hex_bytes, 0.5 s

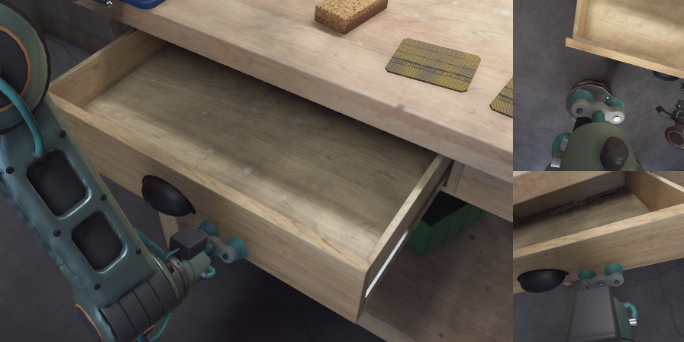R -65 605 443, 54 36 76, 81 0 -58, 40. L -361 434 602, 0 100 0, 81 0 -58, 40. Camera 639, -2 73 69, 100 3 0

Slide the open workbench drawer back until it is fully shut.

94A80CB6B8029FD80B0007FF803801800800800000
